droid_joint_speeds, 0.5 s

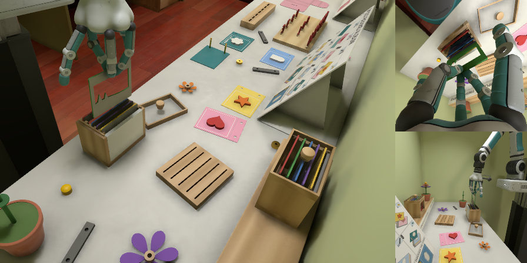R joints -28 9 136 -9 33 23, 399 154 229, 8 -6 -100, 98 21 6, 1, tips 0 -7 146, 90 -29 145, 6 7 148, -6 7 148, -90 -29 145. Torso joints 780. Camera 879 -114 593, -46 54 -70, 69 71 10

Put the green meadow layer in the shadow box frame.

[-0.03, -0.07, 0.12, -0.04, -0.06, 0.04, 1.00, 0.000, 0.000, 0.000, 0.000, 0.000, 0.000, 0.000, 0.000, 0.000, 0.000, 0.000, 0.000, 0.000, 0.000, 0.000, 0.000]
